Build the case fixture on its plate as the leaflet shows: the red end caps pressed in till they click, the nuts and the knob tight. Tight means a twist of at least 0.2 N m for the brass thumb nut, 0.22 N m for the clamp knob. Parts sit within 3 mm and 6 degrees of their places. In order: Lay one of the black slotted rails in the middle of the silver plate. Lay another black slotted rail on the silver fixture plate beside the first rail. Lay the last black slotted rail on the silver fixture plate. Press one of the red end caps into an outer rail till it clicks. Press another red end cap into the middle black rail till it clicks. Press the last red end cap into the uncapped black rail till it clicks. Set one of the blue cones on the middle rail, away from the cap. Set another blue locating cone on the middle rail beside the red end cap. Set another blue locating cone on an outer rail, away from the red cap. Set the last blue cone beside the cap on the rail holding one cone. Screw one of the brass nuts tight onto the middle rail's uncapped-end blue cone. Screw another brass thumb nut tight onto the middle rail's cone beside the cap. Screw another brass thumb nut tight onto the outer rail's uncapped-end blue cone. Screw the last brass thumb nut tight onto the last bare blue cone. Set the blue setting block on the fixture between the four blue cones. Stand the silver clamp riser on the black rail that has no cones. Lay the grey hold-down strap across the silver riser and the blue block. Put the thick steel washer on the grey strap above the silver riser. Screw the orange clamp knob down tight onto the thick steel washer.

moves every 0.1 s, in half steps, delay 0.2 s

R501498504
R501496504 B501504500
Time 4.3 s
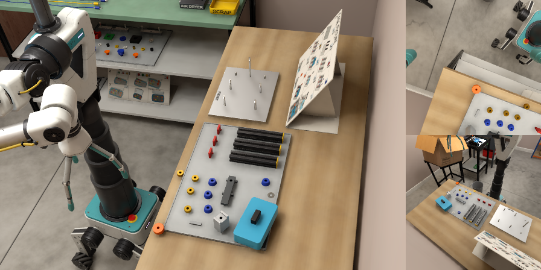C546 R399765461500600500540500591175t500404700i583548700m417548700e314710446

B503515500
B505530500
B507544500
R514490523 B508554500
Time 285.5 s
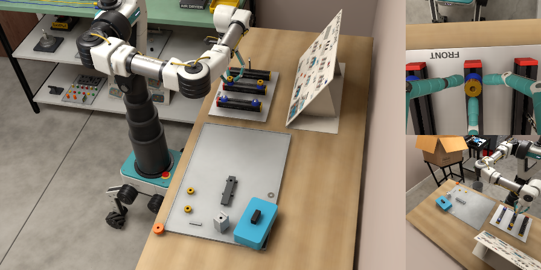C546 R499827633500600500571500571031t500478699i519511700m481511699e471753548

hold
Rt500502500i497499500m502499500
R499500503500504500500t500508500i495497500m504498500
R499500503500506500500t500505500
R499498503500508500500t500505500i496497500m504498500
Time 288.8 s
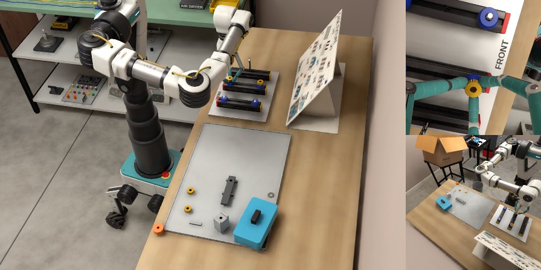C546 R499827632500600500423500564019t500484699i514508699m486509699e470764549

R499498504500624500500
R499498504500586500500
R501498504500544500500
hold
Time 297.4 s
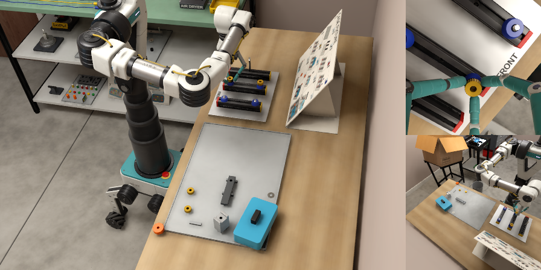C546 R499827633500600501402499519025t500481699i516510700m485511699e471763549

R498498501499380498500t500499500m499500500
R498498501498386501500i502500500m498500500
R498498501498424501500t500499501
R499498503500464500500i501500500
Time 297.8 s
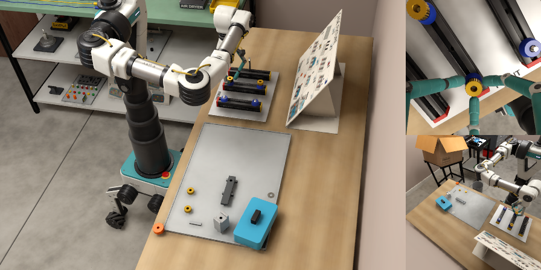C546 R499827633500600500404500472029t500479699i517511700m483511699e471761549

Ri501500500
hold
hold
R501498504500502500500t500504500i496498500m503498500
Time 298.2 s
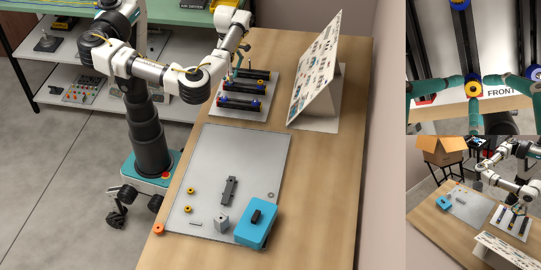C546 R499827632500600500419500442031t500478700i519511700m481511699e471760548

R499498503500506500500t500506500i495497500m508495500
R499498503500508500500m504497500
R499498503500512500500t500506500i495497500m504497500
R499498503500526500500t500504498i495497498m504498498
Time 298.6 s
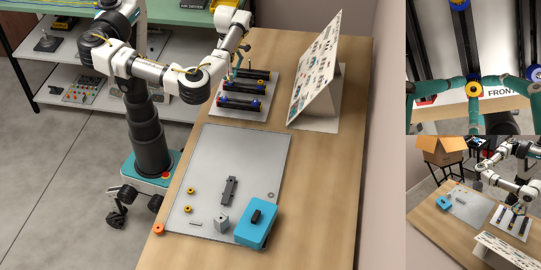C546 R499827632500600500418500443023t500482700i515509700m485509700e471760548

R499500503500544500500t500510496i488493495m512493495
R499500503498556501500t500512495i484491493m515490494
R499498503498560501500i484493494m513490495
R499498503498562501500t500512496i483494494m513488495
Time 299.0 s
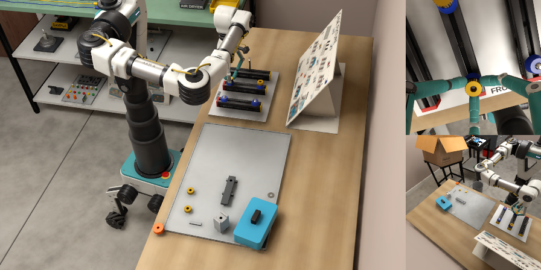C546 R499827633500600501409500459020t500484699i515507699m487509699e471760548

R501498502500560500500t500514496i479494493m514486494
R499498503500484500500t500515495i478494492m514485493
Ri477495492m513484493
Rm513483493
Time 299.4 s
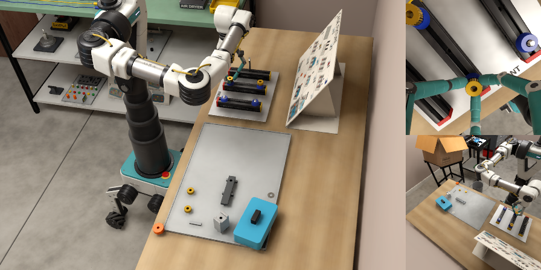C546 R499827633500600500400500493019t500484699i516506699m489511699e471761549

hold
hold
R499498503500502500500t500521492i472489488m524481488
R499498503500506500500t500526490i465485484m530478484
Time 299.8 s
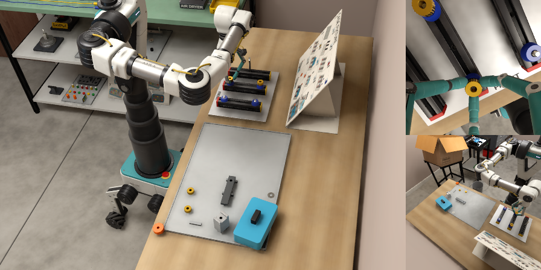C546 R499827633500600500403500474019t500484699i514508699m487508699e471761549

R499498503500510500500t500526489i465485483m531477483
R499498503500514500500i464485483
R497498503500518500500m530476483
R497498503500522500500
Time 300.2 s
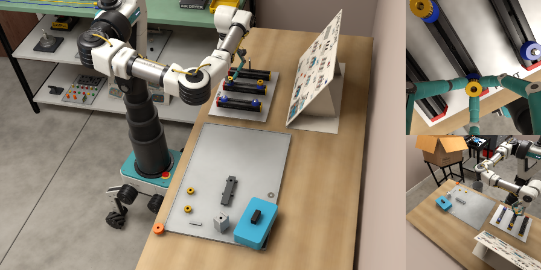C546 R499827633500600500403500478018t500485698i514507699m487509699e471761549

R497498503500522500500
R499498503500522500500
R499498503500522500500t500526490i462487483m528474484
R499498503498524501500
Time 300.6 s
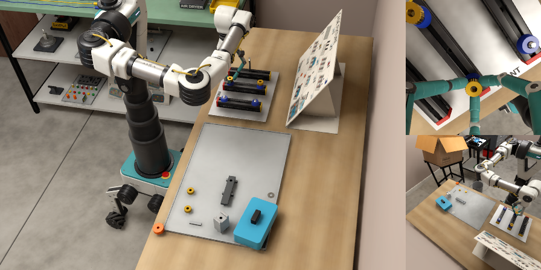C546 R499827633500600501401500489018t500485698i515506699m488509699e471761549

R499498503497522499500
R497498503499518498500i462488482m528473483
R497498503500512500500
R499498503500510500500i461489482
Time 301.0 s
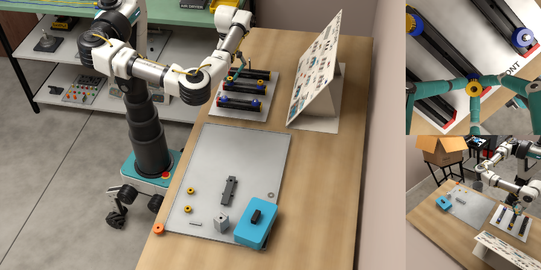C546 R499827633500600500400500502018t500485698i515506699m488510699e471761549

R499498503500508500500
R499498503500508500500i461490482m527472483
R499498503500508500500
R499498503500508500500
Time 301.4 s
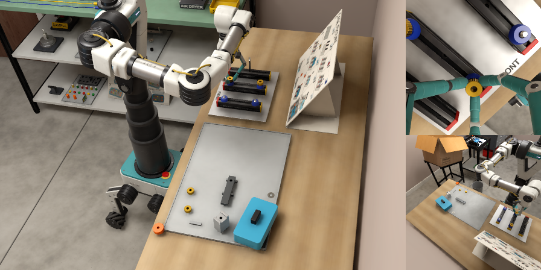C546 R499827633500600500400500508018t500485698i515507699m488510699e471762549

R497498503500510500500
R497498503500510500500i460491482m527471483
R497498503500508500500
R498498505500508500500i461492483m527470483
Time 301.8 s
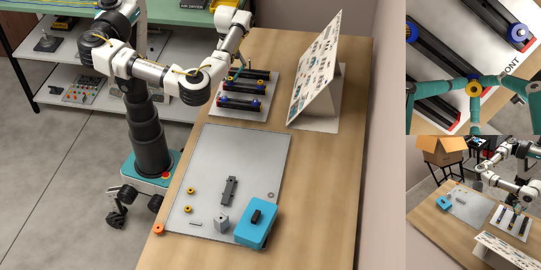C546 R499827632500600500401500512018t500485698i514506699m488510699e471762549

R498498505500510500500
R498498505500516500500
R498498505500520500500i461493483m526468482
R498498505500522500500
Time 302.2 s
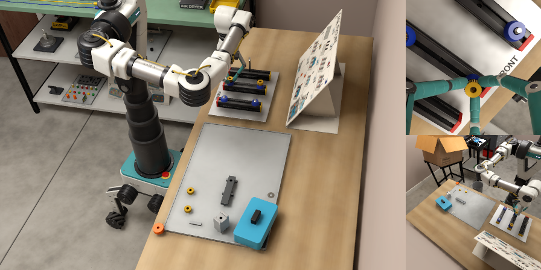C546 R499827632500600500401500517018t500485698i514506699m487510699e471762549

R498498507500520500500t501525490i461495483
R500498506500516500500
R500496506500512500500t501525490i461496483m526466482
R500498506499510498500t501526490i466490484
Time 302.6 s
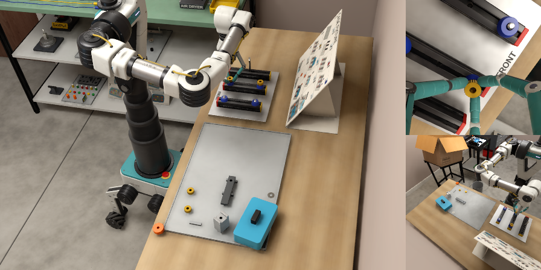C546 R499827632499600500404499528018t500485698i513506698m487510699e470762549

R499498503500500500500t501527490i495479494m527477485
Rt500525491i504485501m526502492
hold
R491498505t500525491i500487498
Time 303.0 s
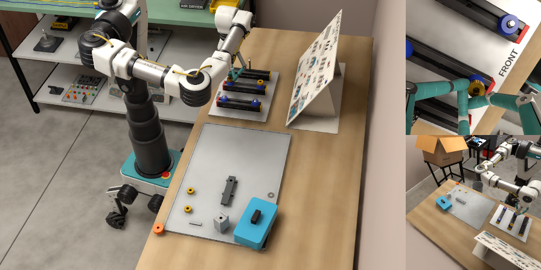C546 R500828632500600500405500532018t500488697i482503687m493486692e471762549

Rt500526490i498486497m527501490
hold
R497498503500500500500t500525491i500487498m526501492
Rt500523492i502488499m524502493
Rt500524491i501487498
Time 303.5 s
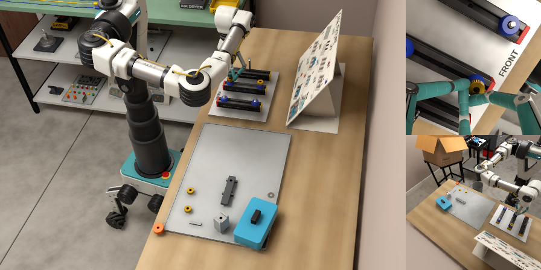C546 R500827632500600501405500531016t500489698i482503689m493488693e470762549

Rt500524491i500486497m525501491
hold
R499498503500500500500m526500491
hold
R497498503m525501491
